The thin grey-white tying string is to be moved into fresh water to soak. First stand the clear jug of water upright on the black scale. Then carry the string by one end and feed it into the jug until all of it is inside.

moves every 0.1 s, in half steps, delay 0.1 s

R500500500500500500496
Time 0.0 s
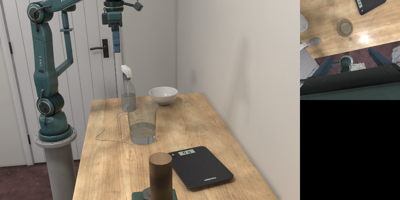C521 R468560534500600500508500400110

R500510500
R500524500500498500487
R499546502500494500500
R499568502500490500489
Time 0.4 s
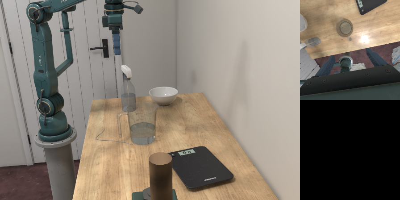C521 R468563534500600500509500400097

R499584502500490500500
R499590502499490497500
R499594502500488496489
R501596503503488492500
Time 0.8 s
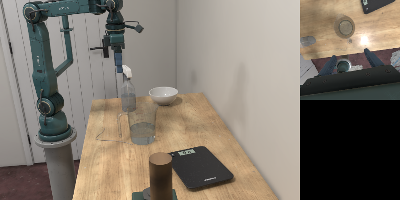C521 R467581535501600500517500401076

R502598504504488490490
R502596504503488488500
R503592502503490488496
R503586502501494491500
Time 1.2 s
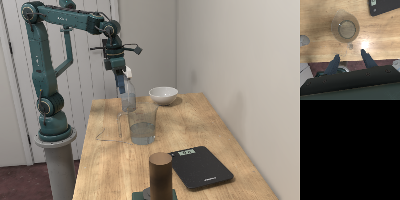C521 R468602535508600502526500403060

R506570501500496496500
R504550500
R502530501501500498500
hold
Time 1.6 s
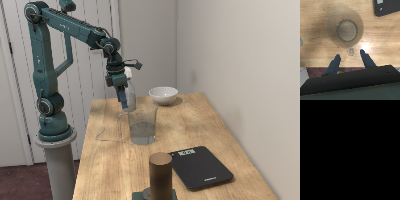C521 R469616536511599503528500404061

hold
hold
hold
R503514499
R504530500500498500500
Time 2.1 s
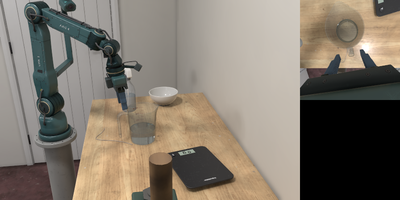C521 R469616536512599504528500404061

R508550503
R508564503
R508570503
R508568503
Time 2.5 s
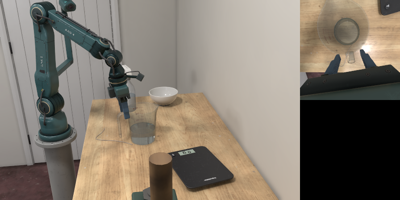C521 R471628536511599504529500404061

R506554501
R503536502
R502518501
hold
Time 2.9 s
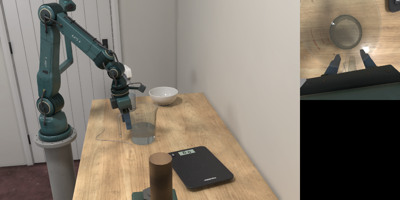C521 R472638536511599504529500404061

hold
R500498500500498500460
R500498500500498500460
R500500500500500500460
hold
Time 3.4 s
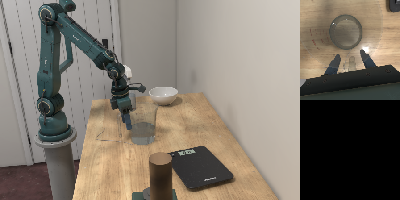C521 R472638536511599504530500404061

R500500500500500500460
R500500500500500500472
hold
hold
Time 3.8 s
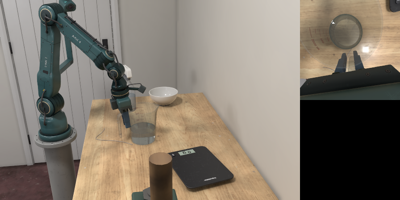C521 R472638536511599504529500404022

hold
hold
R505486496
R508470491
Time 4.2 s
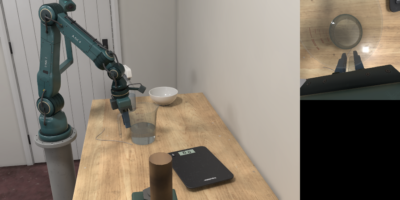C521 R472638536511599504529500404022

R521448482
R528432470499504497500
R544438452499510497500
R559456436500514496500
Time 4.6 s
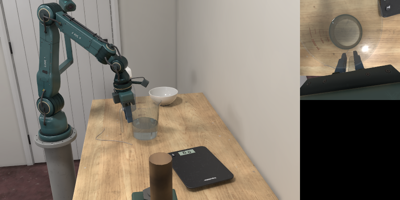C521 R475629533510599503528500404022

R571478424500518496500
R573490421499520497500
R574496419499520497500
R574498419499520497500
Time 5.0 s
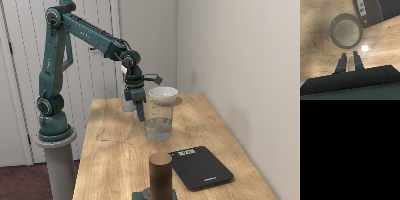C521 R488624518510599502516500401022

R574498419499520497500
R574496419500520496500
R574496419500520496500
R571500421499518497500
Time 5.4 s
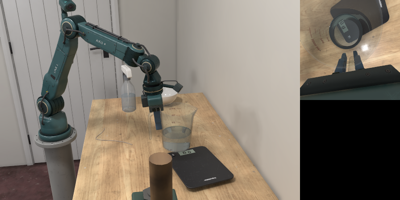C521 R504624500510599500501500400022

R561514432498514496500
R550526446499510494500
R535528463
R521520478499502497500
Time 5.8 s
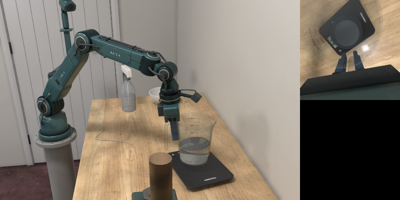C521 R517628486511599499490500400022

R511510490
hold
hold
R500494500
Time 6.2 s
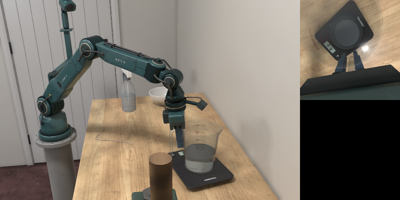C521 R519631483511599499489500401022

hold
R500496500500500496500
R500500500
R501504498
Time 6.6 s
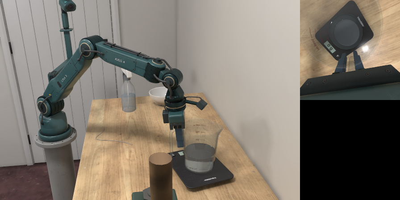C521 R519631483511599499489500401022

R500510500
R500512500
R500512500498500499528
hold
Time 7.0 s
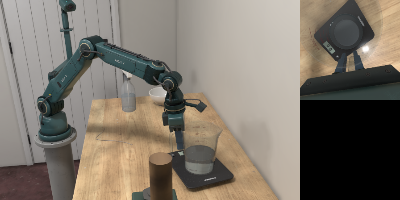C521 R519633483512599499489500401022

R500502500500500500500
hold
hold
hold
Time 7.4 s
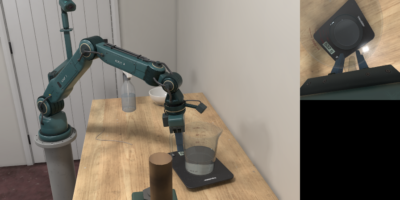C521 R519634483512599499489500401046

hold
hold
R485498502
R465494504
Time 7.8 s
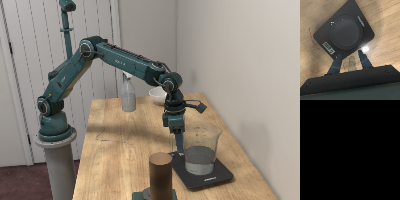C521 R519634483512599499489500401050

R439490507
R419490513500500500497
R409494528501506503500
R412500546501514503494
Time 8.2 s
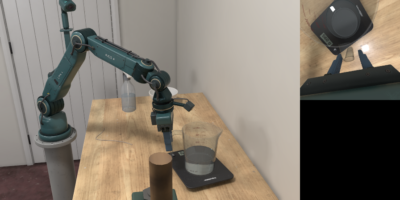C521 R508632485512599499489500401050

R425512566501520506500
R440520580501526506490
R447526587502530508500
R450526591502530508496
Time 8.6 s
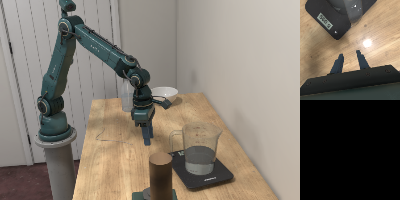C521 R492634498509600498476500403040

R451526592503530507500
R451526592503530507496
R451528590503528507500
R453530586504528505500
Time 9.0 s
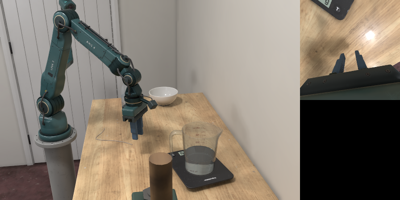C521 R481640517504600498455500411032

R463544571505522503500
R474556550505516503500
R486552526
R495540511502504501497
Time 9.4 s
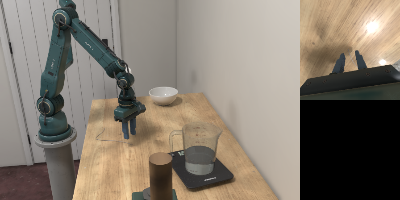C521 R473649532501600500441500420032

R501522503500500500497
R500508500
R500500500500500500500
hold
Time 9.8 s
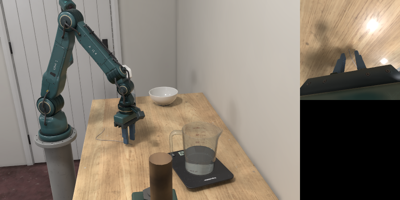C521 R473655533500600500440500420029

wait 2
R500502500
R500506500
R500510500
R500512500
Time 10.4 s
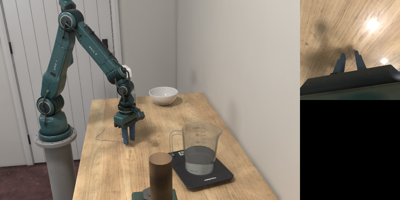C521 R473655533500600500439500420029

R498510499
R500510500
R500510500
R500510500
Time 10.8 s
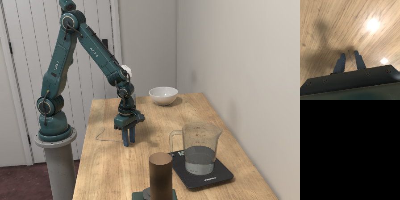C521 R473658533500600500439500420029

R500500500
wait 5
R500500500500500500471
hold
hold
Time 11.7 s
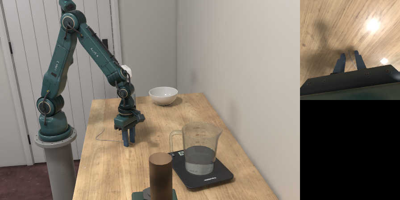C521 R473658533500600500439500420029

hold
hold
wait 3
R501492498
R504484498499500497500
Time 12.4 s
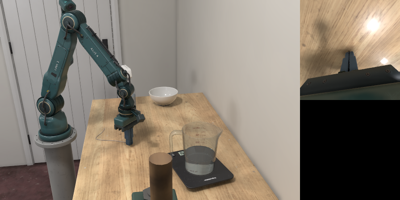C521 R473658533500600500439500420001

R508470495499500494500
R509458494497498493500
R511444490496498491500
R514432490496498491500
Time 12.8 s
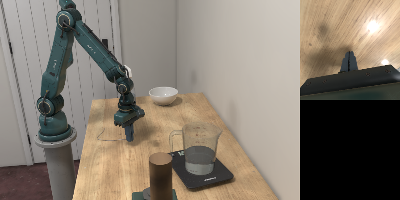C521 R474652532503600499440501420001

R517416487496498488500
R521404485495498485500
R522398483493496484500
R522394483493496484500
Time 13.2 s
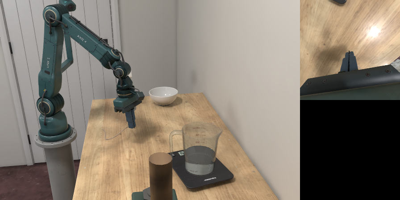C521 R478634530512599496441504419001

R522392483493498484500
R522392483493498484500
R524390484493496484500
R525390483493496484500
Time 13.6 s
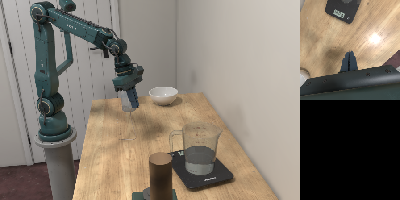C521 R482611526524597492444507418001

R524392480492498483500
R526394481491498485500
R531396477491498485500
R536398473490496482500
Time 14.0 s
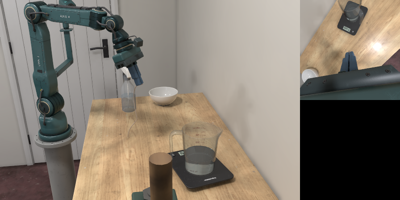C521 R488588522536592487447509416001

R542402467490498482500
R549410463489498484500
R558422453489498484500
R565430446487498483500
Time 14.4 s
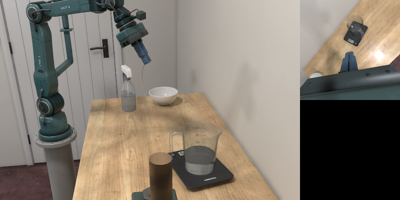C521 R496567516547586481449509414001

R572442441487498483500
R577452437485498483500
R583464432486498484500
R586472431486500484500
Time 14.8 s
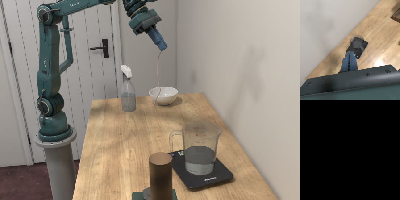C521 R511554503557578474452506413001

R584482430488500485500
R581486435487500487500
R572492441489500488500
R562494449490500489500
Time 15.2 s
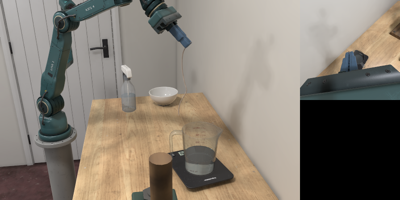C521 R528550489564570468453503412001

R550494458491500492500
R539496468494500494500
R528496478496500495500
R518498486
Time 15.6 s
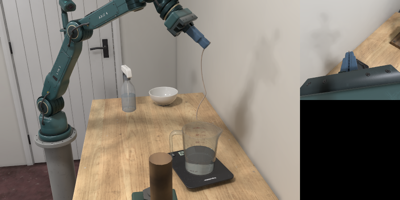C521 R539548480568564464453500412001

R509498494
R503500499498500499500
R500500500
R500500500
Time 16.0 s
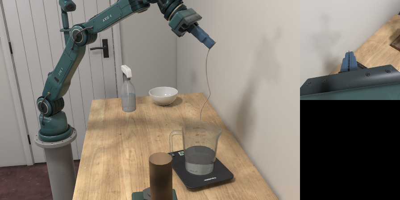C521 R542548478569563463453500412001

hold
hold
hold
hold
